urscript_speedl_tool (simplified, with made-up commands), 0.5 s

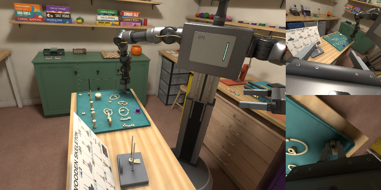R -115 699 1448, -1 100 0, 42 0 91, 21. L 384 259 539, -80 28 54, 56 0 83, 110. Base. Camera 726, 3 45 89, 100 -8 0

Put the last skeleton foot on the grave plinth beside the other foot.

right: speedl(in_tool([0.007, -0.079, -0.068, 0.00, 0.00, 0.00]), a=5)
right: rq_move(227)
left: speedl(in_tool([0.000, 0.000, 0.000, 0.00, 0.00, 0.00]), a=5)
left: rq_move(0)
set_base([0.000, 0.000, 0.000])
